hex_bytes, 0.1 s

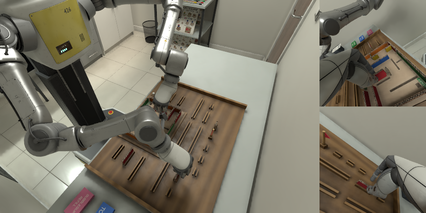R 52 618 240, -1 100 0, 87 1 -50, 7, tips 16 34 134, 17 67 135, 7 47 80, -11 43 71. L -14 597 500, -2 100 6, 49 -5 87, 0, tips 17 -43 134, 18 -60 135, 7 -48 68, -11 -46 60. Base. Camera 698, -2 76 65, 100 3 0

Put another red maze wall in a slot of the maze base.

7F7802807800800800EF28008008008008008008008008008008008008037F97FF8097F8814FFF800800800800800800800800800800800800800800800
